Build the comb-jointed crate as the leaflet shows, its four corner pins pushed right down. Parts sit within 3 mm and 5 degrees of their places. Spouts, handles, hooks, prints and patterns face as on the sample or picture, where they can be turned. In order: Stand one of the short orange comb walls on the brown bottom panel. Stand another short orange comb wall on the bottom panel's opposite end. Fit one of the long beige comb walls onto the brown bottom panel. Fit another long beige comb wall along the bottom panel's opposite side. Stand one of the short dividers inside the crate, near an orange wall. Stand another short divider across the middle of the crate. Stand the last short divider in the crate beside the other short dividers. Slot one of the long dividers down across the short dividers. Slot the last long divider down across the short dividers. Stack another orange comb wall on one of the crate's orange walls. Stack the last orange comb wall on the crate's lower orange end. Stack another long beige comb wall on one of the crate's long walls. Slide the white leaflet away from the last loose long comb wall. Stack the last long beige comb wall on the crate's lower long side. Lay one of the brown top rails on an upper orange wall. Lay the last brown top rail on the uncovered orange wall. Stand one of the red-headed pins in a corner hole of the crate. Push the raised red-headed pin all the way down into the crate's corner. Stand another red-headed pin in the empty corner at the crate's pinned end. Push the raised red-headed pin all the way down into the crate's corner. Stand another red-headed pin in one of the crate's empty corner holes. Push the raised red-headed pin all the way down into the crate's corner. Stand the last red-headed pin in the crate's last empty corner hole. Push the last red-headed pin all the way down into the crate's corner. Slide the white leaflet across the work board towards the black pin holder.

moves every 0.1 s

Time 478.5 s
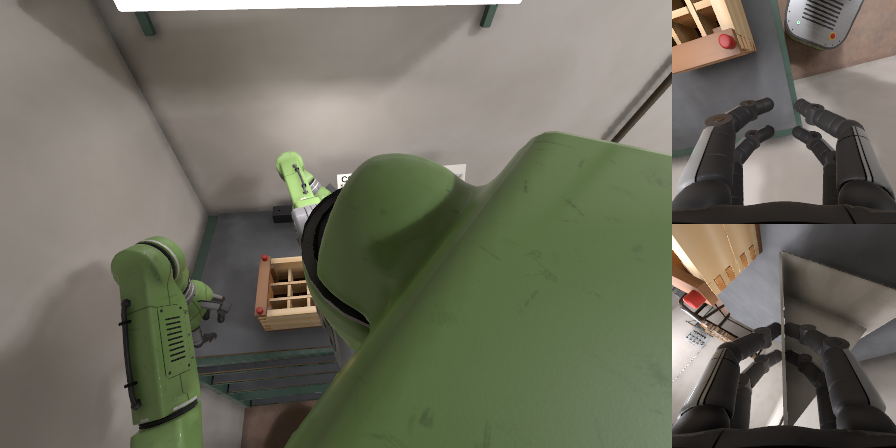C549 R513667398567569472486549586000t518491647i518507646m482507646r482490647e494607343 L432651308500600500482500402022t518519646i518481647m482481646r482518646e456611238 E436549

Rt500499499i500502499m500502499r500499499
Rt500498500i500503500m500503500r500499500
Rt500491500i500509501m500510501r500492500
Rt500490500i500510501m500510501r500490500
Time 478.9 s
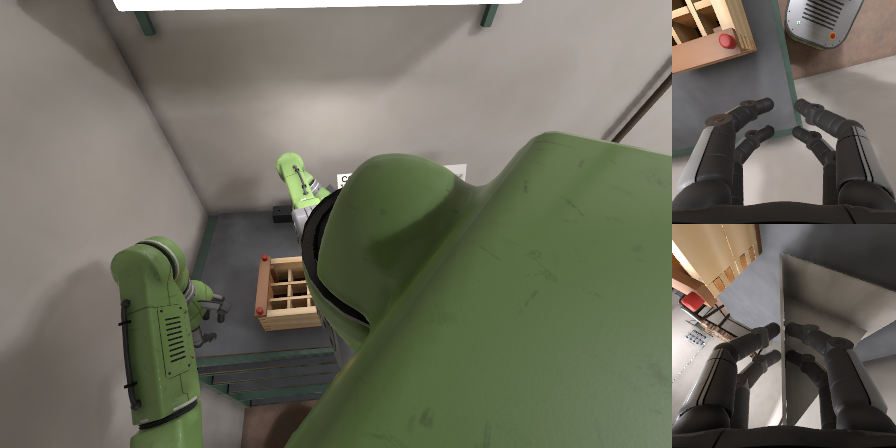C549 R513667397567569472486549586008t518487646i518511646m482511646r482487647e495607342 L432651308500600500482500402022t518519646i518481647m482481646r482518646e456611238 E436549

Rt500494500r500493500
Rm500504500
hold
hold
R501499498
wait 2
